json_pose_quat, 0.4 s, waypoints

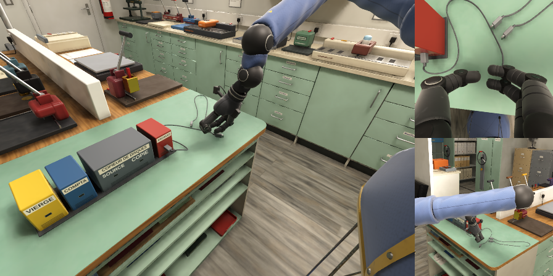R 625 -310 58, 46 7 -89, -32 -91 -24, 11, tips 0 -18 158, 15 16 160, -15 16 160. Camera 341 270 512, 36 -71 -61, -89 -46 1
{"arm": {"position": [0.625, -0.310, 0.058], "rotation": [0.083, -0.952, 0.190, -0.224], "gripper": 0.011, "thumb": [0.000, -0.018, 0.158], "index": [0.015, 0.016, 0.160], "middle": [-0.015, 0.016, 0.160]}}

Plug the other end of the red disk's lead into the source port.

{"arm": {"position": [0.622, -0.341, 0.052], "rotation": [0.140, -0.962, 0.007, -0.234], "thumb": [0.000, -0.018, 0.159], "middle": [-0.015, 0.017, 0.160]}}
